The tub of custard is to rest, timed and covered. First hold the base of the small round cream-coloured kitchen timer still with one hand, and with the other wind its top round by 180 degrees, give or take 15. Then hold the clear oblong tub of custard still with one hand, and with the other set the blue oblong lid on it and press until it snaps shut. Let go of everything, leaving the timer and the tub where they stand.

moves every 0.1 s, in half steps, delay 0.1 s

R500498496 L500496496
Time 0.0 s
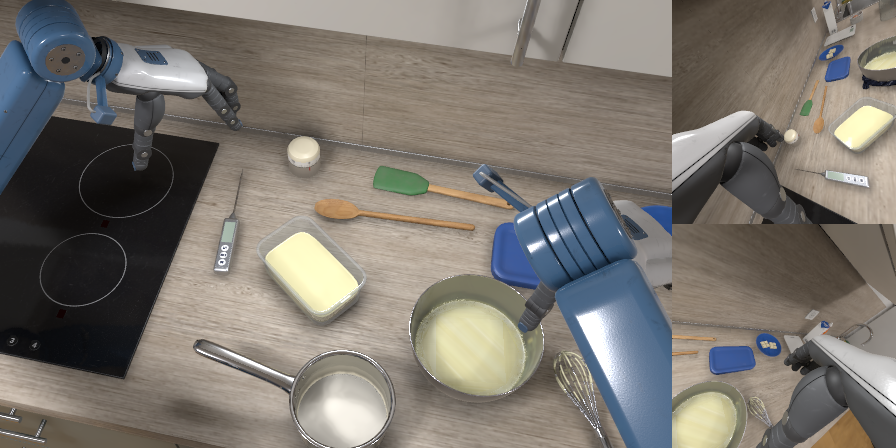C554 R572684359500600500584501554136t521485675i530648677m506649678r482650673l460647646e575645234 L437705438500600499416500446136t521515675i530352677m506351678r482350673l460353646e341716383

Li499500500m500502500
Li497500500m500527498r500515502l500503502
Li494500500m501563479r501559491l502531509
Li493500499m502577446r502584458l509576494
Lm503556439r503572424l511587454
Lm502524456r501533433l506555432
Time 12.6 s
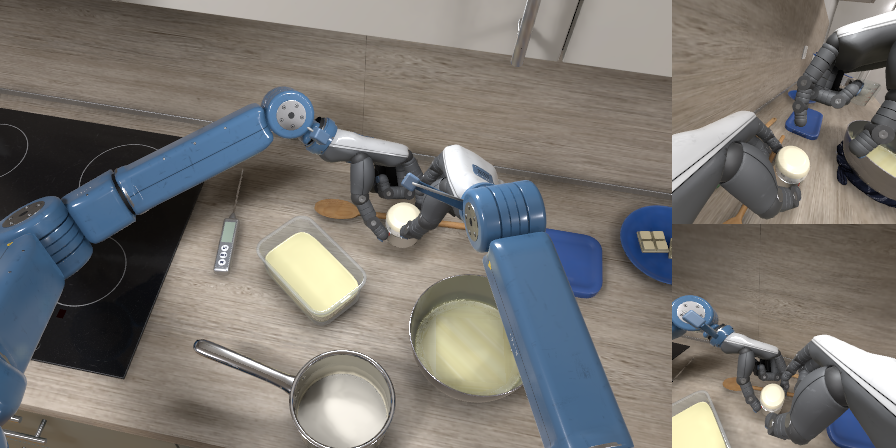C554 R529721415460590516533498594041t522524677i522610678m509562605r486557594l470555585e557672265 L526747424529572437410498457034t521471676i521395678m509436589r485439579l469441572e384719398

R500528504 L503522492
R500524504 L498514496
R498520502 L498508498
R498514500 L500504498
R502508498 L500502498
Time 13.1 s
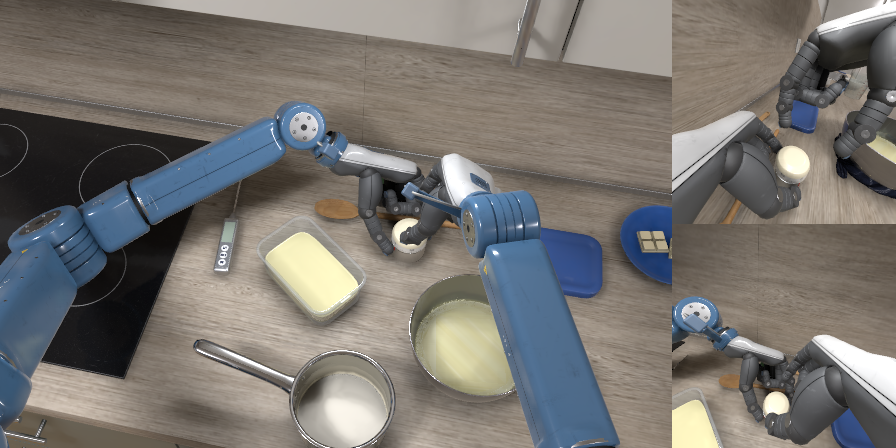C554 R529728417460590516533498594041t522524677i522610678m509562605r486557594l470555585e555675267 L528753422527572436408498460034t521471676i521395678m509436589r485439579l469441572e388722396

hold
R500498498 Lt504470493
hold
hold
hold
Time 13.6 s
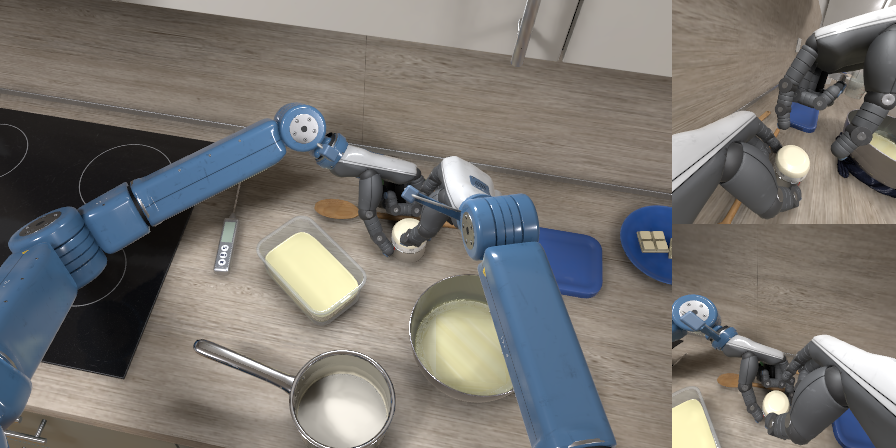C554 R530730418460590516534498594041t522524677i522610678m509562605r486557594l470555585e555676268 L529754422527572436408498460034t522471677i521395678m509436589r485439579l469441572e388722396

R500512498
R500528502 L500498496
R498540504
R498544504 L498500498
R498542502
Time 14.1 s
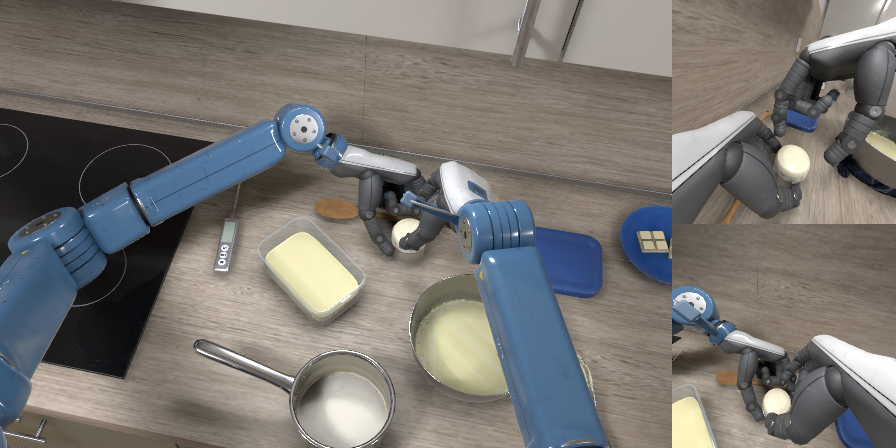C554 R530736419460590516533498594041t522524677i522610678m509562605r486557594l470555585e553679269 L529754422527572436408498460034t522471677i521395678m509436589r485439579l469441572e388722396

R498536500
R500526496 L500496496
R500516496
hold
hold
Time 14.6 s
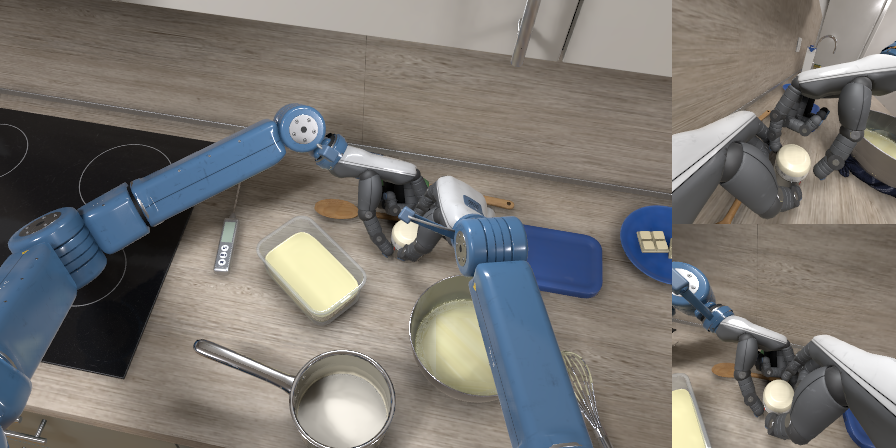C554 R530745420460590516533498594041t522524677i522609678m509562605r486557594l470555585e551684269 L528755422527572436409498460034t522471677i521395678m509436589r485439579l469441572e388722396

hold
Ri499501500
hold
L500496496
Ri499501499
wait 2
Ri499502500 L500496496t501469493
Rt500503500
Rt500506500i500501501
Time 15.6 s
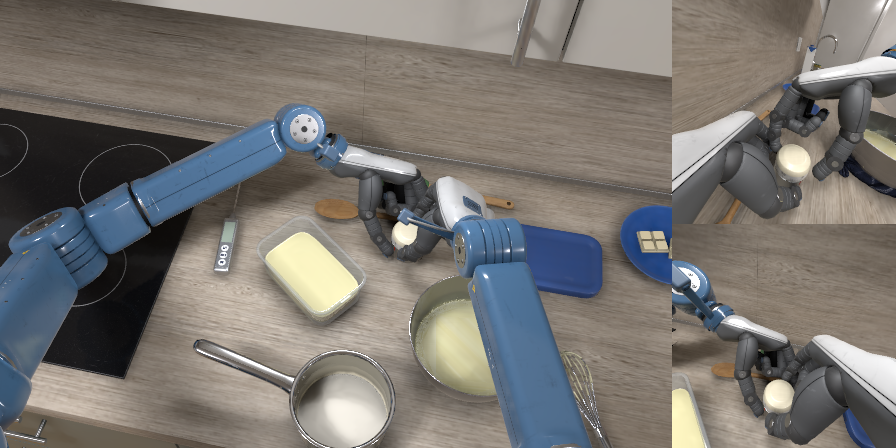C554 R530745420460590517533497594040t522524677i521609677m509562605r486557594l470555585e551684269 L528755422527571435409498460034t522471677i521395678m509436589r485439579l469441572e388723396

R499500494t499510500
Rt499506500
Rt500501500i500498500
Rt501508498i501488498m500500498r500500498l500501498
Rt501518496i502479496m500499495r500500496l500500496
Rt502525494i503474495r500500496l501500496
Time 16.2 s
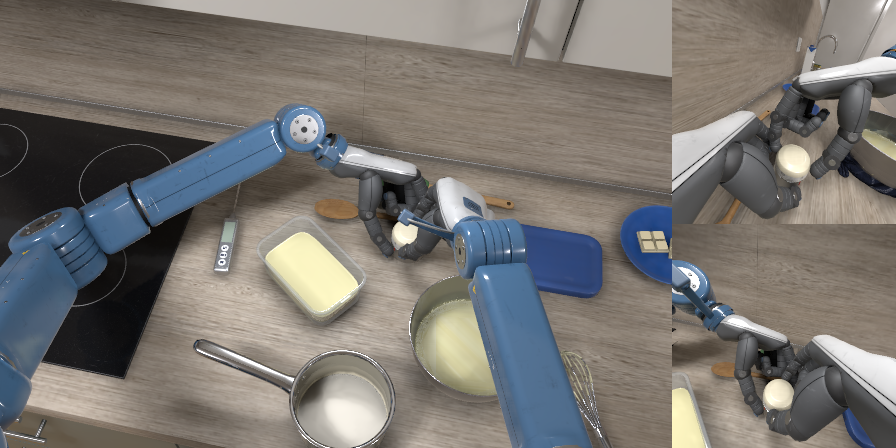C554 R530745420460590517534498594034t522529677i522608678m509562605r486557594l470555584e551684269 L529755422527572436409498460034t521471677i521395678m509436589r485439579l469441572e388723396

Rm500500495r500500496l501501496
Rt501525494i502475495m501500495r500500496l501501496
Rr500500496
Rm500500496r499501496l500501497 L500496498502502500500
R498498496498502500500m500500496r499501496l500501497
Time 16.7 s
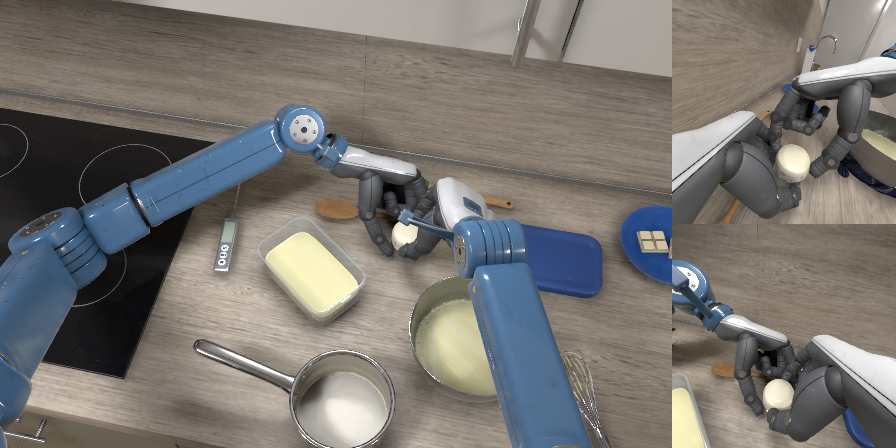C554 R530745420460590517534498594032t522531676i521607678m509561597r487557587l470556578e551684269 L529755422527572436409498460034t521471677i521395678m509436589r485439579l469441572e388723396

R498498496498512500500
R497498492500524500500i503475495m500501496r500501496l500501497
R497498490500536500500e504498498
R497500490498544500500e496504502
R495500492498546500500t504524495m500502498r499502499l500501499
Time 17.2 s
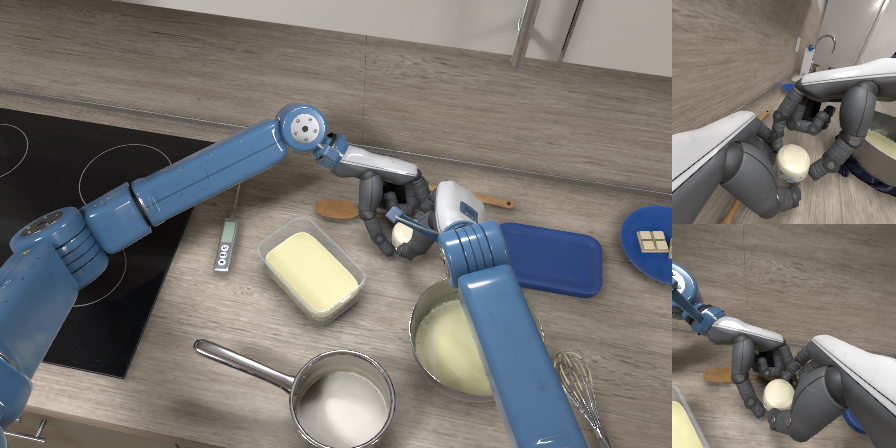C554 R530745420463590523549498587032t520531676i521607678m509562591r486558581l469558573e554683267 L529755422526572436408498461034t521471677i521395678m509436589r485439579l469441572e388722396

R495500492498550500500
R493500493498554498500
R493498493498556498500r500502499
R493498493498554500500
R495498494498542500500
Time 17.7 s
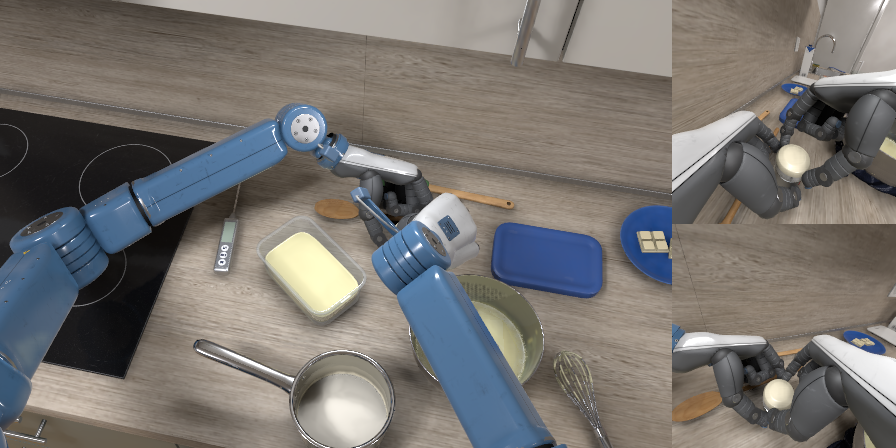C554 R529745419478590538584498555034t522531676i522607678m509564589r485560580l469559573e550683270 L529755422526572436408498461034t521471677i521395678m509436589r485439579l469441572e388722396

R496498496498526498500
R498498496498512498500
hold
R502498496
Lt504470493
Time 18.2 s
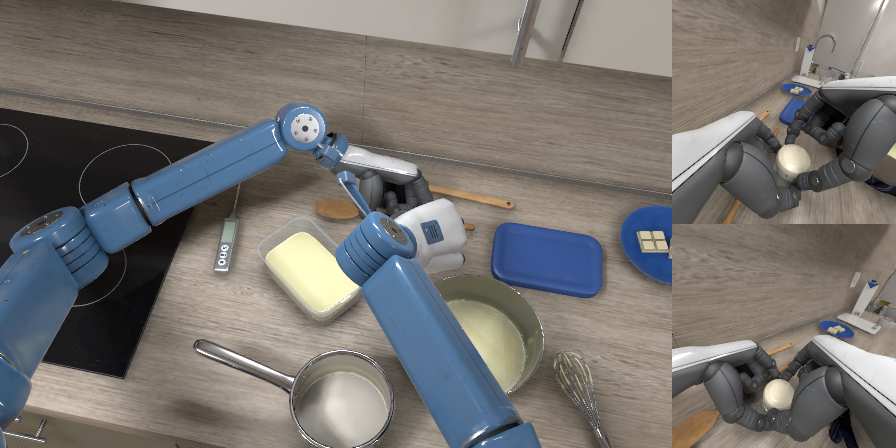C554 R529745419487590541594498535034t522531677i522607678m509564589r486561580l469559572e546683275 L529755422526572436408498461034t521471677i521395678m509436589r485439579l469441572e388722396

Rt501518496i501482497
Rt500505499i500495499
Rt500499500i500501500
hold
Ri500501500
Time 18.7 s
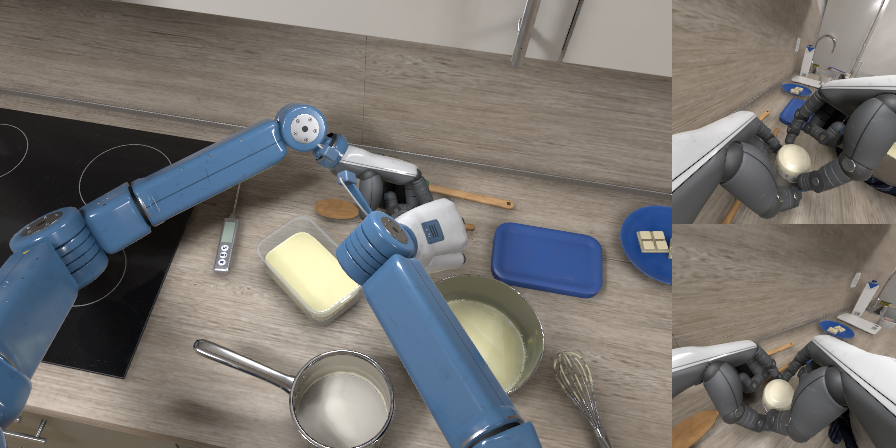C554 R529745419487590541594498535036t522529677i521608678m509564589r486561580l469559572e546683275 L529755422526572436408498461034t522471677i521395678m509436589r485439579l469441572e388722396

Rt499500500i500501500
Rt500498500i500503500
Rt500497500
hold
Rt500498500i500499500m500499503r500499502l500499502
Rt500498500m500499508r500496505l501497504
Ri500498500m500499508r500497509l501497508
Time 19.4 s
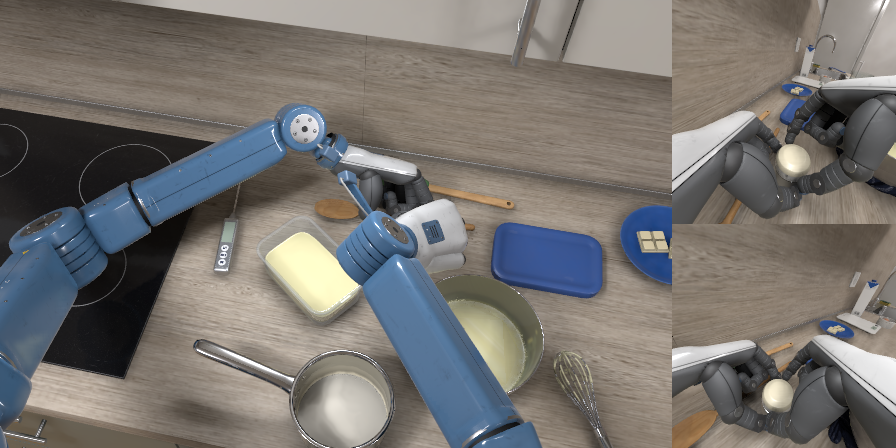C554 R529746419487590541594498535041t522525677i521611678m509563591r486560581l469559573e546683275 L529755422526572436408498460034t522471677i521395678m509436589r485439579l469441572e388722396

R500494496m500500509r500499506l501499505
R500486496500494500500t499499500m500499508r500500504l501500503
R502480498500486500500m500499507r500500503l501500502
R504480498500468500500l500500502
R504486500500454500500r500500503l500500502e525502473
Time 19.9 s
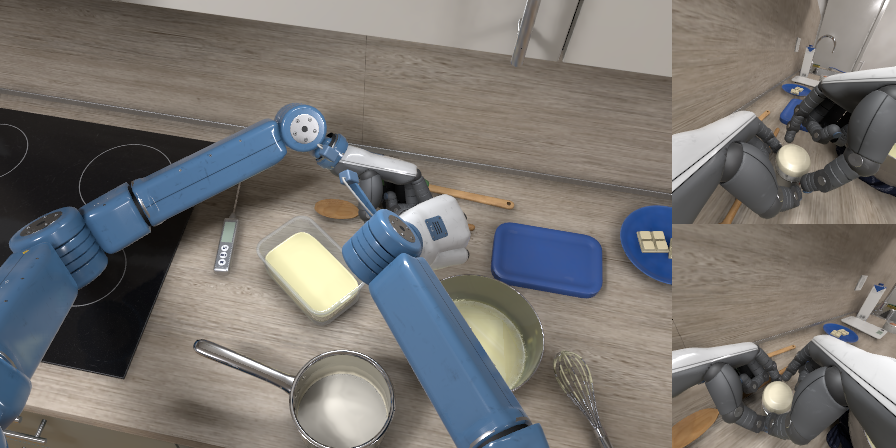C554 R529743419484590539590498543041t521524677i521609678m509562604r486558590l470556581e547681274 L529755422526572436408498460034t522471677i521395678m509436589r485439579l469441572e388722396

R506488499500446502500r500500503l500500503
R506492499500444502500r500500503 Lt502470493
R506494501502448502500
R502498502502450502500l501499501
R504502502502454502500e491502509
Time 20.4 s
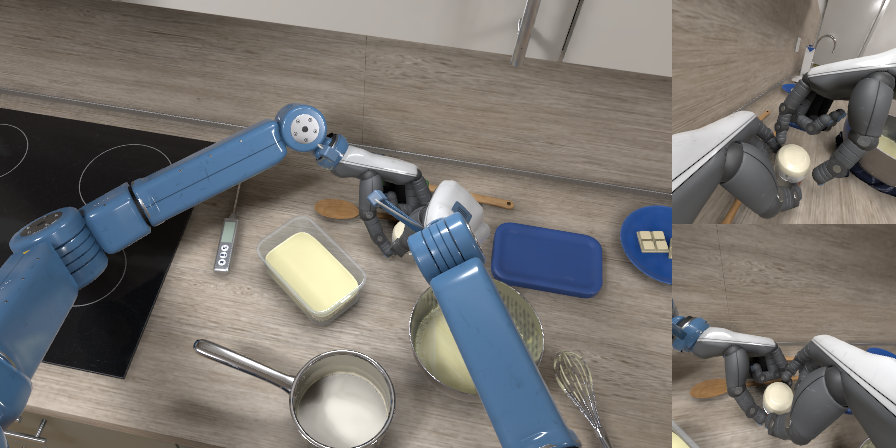C554 R529742419467591525559499581041t521524677i521609678m509562605r486558593l469556584e553680268 L529755422526572436408498460034t522471677i521395678m509436589r485439579l469441572e388722396

R504506502502460502500e483504516
R502506502504466500500
R500508498504480500500
R500508496502494502500
R498506496
